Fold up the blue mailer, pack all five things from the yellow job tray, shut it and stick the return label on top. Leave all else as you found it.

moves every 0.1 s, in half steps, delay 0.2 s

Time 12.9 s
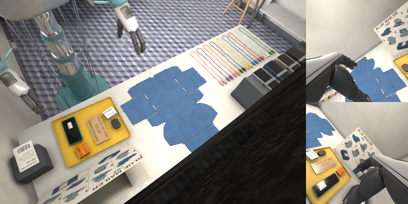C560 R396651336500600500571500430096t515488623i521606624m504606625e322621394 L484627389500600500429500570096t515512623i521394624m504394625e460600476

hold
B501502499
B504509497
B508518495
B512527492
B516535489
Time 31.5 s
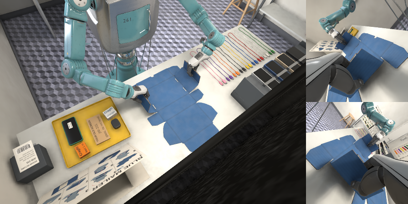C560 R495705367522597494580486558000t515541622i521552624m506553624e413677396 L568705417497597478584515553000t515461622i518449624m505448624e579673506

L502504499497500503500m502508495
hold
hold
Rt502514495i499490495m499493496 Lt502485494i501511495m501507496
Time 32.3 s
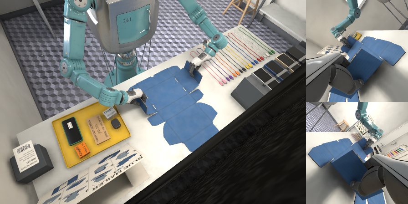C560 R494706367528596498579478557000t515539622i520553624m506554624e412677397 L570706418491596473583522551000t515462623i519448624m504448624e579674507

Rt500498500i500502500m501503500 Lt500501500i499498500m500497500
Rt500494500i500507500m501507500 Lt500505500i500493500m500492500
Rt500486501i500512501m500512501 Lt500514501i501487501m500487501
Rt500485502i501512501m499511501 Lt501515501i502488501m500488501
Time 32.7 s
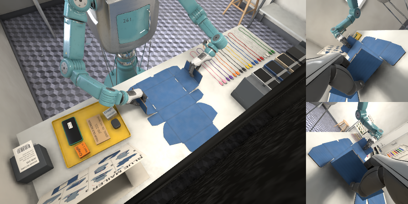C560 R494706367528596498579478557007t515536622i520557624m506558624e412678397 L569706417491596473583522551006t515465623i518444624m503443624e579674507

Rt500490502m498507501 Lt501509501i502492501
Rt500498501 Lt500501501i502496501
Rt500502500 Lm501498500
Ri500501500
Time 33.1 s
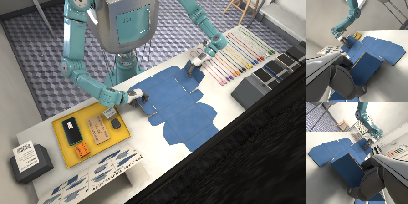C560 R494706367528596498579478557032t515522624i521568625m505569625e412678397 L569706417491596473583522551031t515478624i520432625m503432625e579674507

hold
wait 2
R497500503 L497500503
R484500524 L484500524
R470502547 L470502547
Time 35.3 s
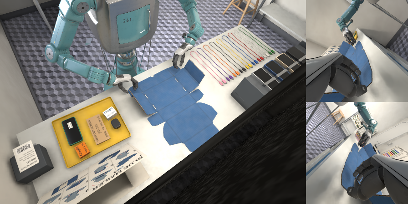C560 R480715392535592484585476547030t515524624i521569625m504569625e385682425 L551715440501592460576525560030t515476625i521431626m504430625e568676542

R511508506 L489510494
R515506509 L486508488t502500500
R515506509 L485508489
R515506509t503500501 L485508489t504499500
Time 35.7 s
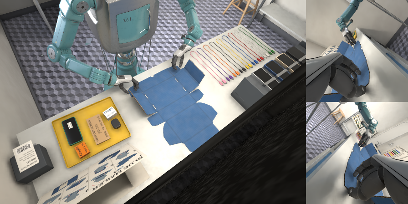C560 R482717394535592483585476547030t513524624i521569625m504569625e387684426 L550717439502592460576524560030t512476624i521431626m504430625e567677541

R515506509 L485506491t505499500
R512506508t505502500 L488506492t506497501
R512506508t506505500 L488506492501500502500t507495500
R509500505t506507500 L491500495t508492500
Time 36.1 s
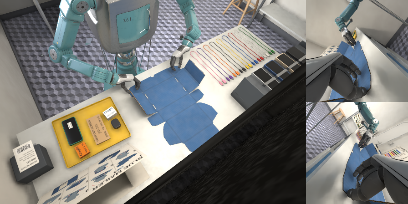C560 R484716395535592483585477547036t512519625i521569625m504569625e389685426 L548716437503592460576524560035t511481624i521431626m504430625e566678540

R506492504t507510499 L495494498t508490499
R503486503t507512499 L495488498t508488499
R504482505t505514498 L493482499t506486499
R504478505t504516498 L493478499t504485498e497502499
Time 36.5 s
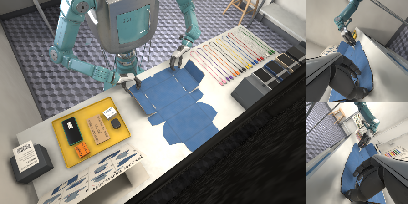C560 R484715395534592483585477547038t516516625i521569625m504569625e389685425 L548715437503592461576523561037t517483625i521431626m504430625e566678539

R506476504t503518497 L492476497t503483497
R508476508t503519497 L490474496t502482497
R513474510t502520496 L486472493t502481496
R518472512t502521496 L480474489t502480496
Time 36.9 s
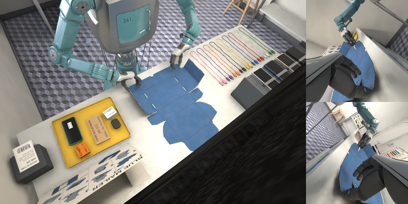C560 R485710395534592483585477547037t516517625i521569625m504569625e389684424 L547710437503592461576523561036t517482626i521431626m504430625e567678539

R524472516t503522495 L477474486t502479496
R527478519t503522495 L471476482t502479495
R533484521t504523495 L467482477t503477495
R538492523t504523495 L465490473t504476495
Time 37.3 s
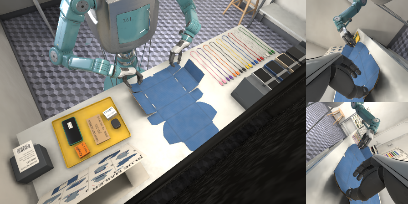C560 R487704397534592482585478547035t514520625i521569625m504569625e391684422 L544704435504592461576522561036t515482625i521431626m504430625e568679536

R537500521t505522495 L468500474t504477495
R515508505505498496500t506520495e508510510 L491508489t505478495
R486510486t506506499e484498509 L518512506
R461504475t504495503e465484504 L539506525t504503502
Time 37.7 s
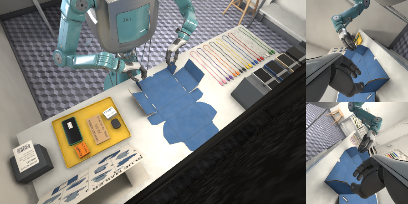C560 R493701401535592483585476547010t516545618i521569625m504569625e396687421 L539701432503592461576523561010t515456619i521431626m504430625e567681531

R454506472t503489505e460478502 L545508531t502510504
R457520470t499485504 L542520528t500514504
R467534477t496486503 L533534523t497515504
R482540488t496489502 L518540512t497512503
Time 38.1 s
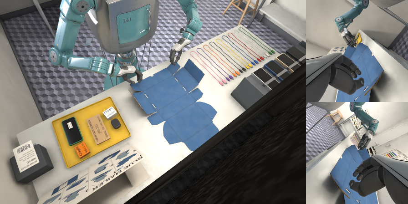C560 R484703395536592484585475547019t519535622i521569625m504569625e388683422 L547703437502592461576524560017t518463622i521431626m504430625e570676539

R494538496 L508540503
R500526500 L500526500
hold
hold
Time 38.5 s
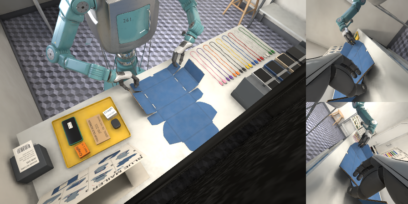C560 R482710393536592484585475547029t515525624i521569625m504569625e386683424 L550711439502592461576525560029t516475625i521431626m504430625e568676541

hold
R518512516 L479512491
R535522531 L458522483e471532482
R545516535499500503500 L453516474501498497500
R545504531497502508500 L454504472504496494500
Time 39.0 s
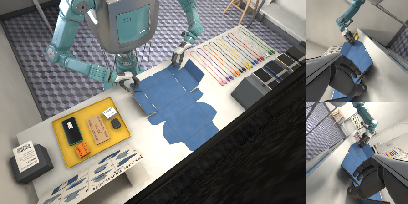C560 R484712396536592484585475547030t515525624i521569625m504569625e389685426 L547712438502592461576524560029t516475625i521431626m504430625e566679539

R547496530494504511500e552524505 L454498467510496492500
R548494532493504514500e559524506 L452496468511496489500
R547492530496504510500 L455492469509496490500t499501499
R542492528498502505500 L458492472
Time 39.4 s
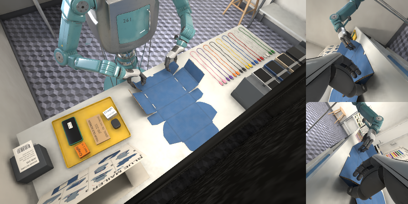C560 R494713402530593481587482546031t515523625i521569625m504569625e399690427 L537713432507593465575518563030t515476625i521431626m504430625e560686530

R534496525501500497500t501503499 L464496476499500503500t500497499
R527502519505498491500t501504499 L471502482492502508500t500495499
R519512514506496489500t501504499 L478510488491504510500t501495499
R513516510505496491500t501504499 L486516493492504508500t501495500
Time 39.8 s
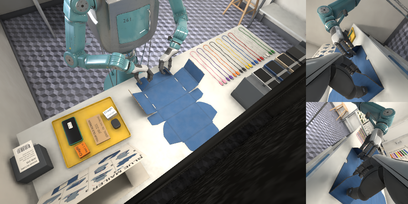C560 R502712408528594479588484545032t515522624i521569625m504569625e406692428 L529712426509594467575515564033t514479624i521431626m504430625e556689523

R507512506502498495500t501503500 L494512496
R503502501499500498500 L499502498t501497500
R495484498497502503500 L505486502503498497500
R490470491496504510500 L511470506508496492500t501499500
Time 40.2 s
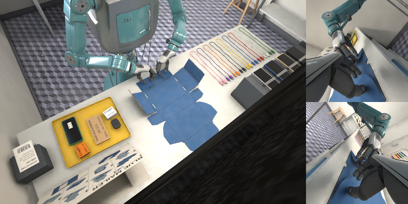C560 R504714410533593482586479547029t515526624i521569625m504569625e405692429 L527714425505593463576521562028t514474624i521431626m504430625e555689524

R483470485494506516500 L519468509512494488500t501500500
R480476484492506518500t500499500 L522476512514494486500t501501500
R487486490495504513500 L516486508509496490500t501502500
Rt500498500 L506496504505498496500t500502500
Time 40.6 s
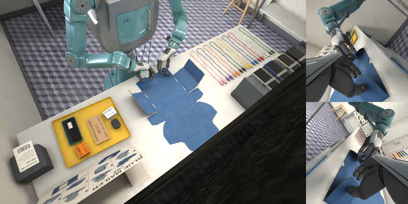C560 R501709408525594478589487545028t516526624i521569625m504569625e407692425 L530709427512594469575512565027t515473624i521431626m504430625e557689521

L500500500
hold
hold
hold
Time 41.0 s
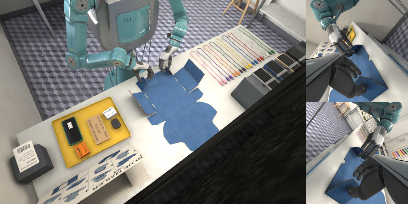C560 R500708407520595476590492544030t515524624i521569625m504569625e408692424 L531708428515595472574508567029t515475624i521431626m504430625e558689520

R489498489492496508500t500504500i500496500m500495500 L520498507507506486500
R480496478487490516500 L541494511515512474500e532486472
R479496474485490517500t500504500i500496500m500495500 L554494495521514476500e537482448
R483498479489492515500t500503500i500496500m500495500 L552496468523512488500
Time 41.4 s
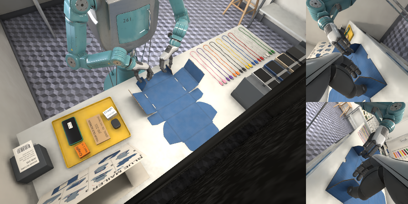C560 R498707404516595472588499547024t515527624i521566625m504565625e408691421 L535707429523594476577498564030t515475624i521431626m504430625e561687517

R486498486490494513500t500503500i500496500m500495500 L533498434522506502500
R489498489493494509500t500503500i500496500m500495500 L508504410522502510500
R492498492496496506500t500504500i500496500m500495500e504498494 L472510397517502515500
R495498493497498503500i500495500m500495500e504500498 L444516396510500513500
